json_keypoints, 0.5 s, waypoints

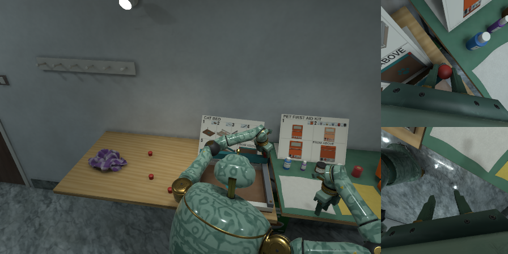R 453 -320 978, 0 -1 -100, 94 -35 0, 46. L 745 63 934, 39 -14 -91, -35 -94 -1, 29. Base. Camera -481 -319 1834, 67 54 -51, 63 -78 0
{"right": {"points": [453.3, -319.2, 1097.7, 421.9, -308.3, 977.8, 484.0, -331.3, 977.7]}, "left": {"points": [698.3, 80.1, 1042.6, 736.8, 40.0, 933.4, 754.1, 86.4, 933.7]}, "base": [0.0, 0.0, 0.000]}

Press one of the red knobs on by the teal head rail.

{"right": {"points": [454.4, -319.9, 1097.8, 423.4, -309.3, 977.9, 484.6, -332.0, 977.8]}, "left": {"points": [701.1, 79.8, 1041.8, 734.7, 33.7, 931.6, 756.2, 92.6, 931.4]}, "base": [0.1, -0.3, 0.000]}
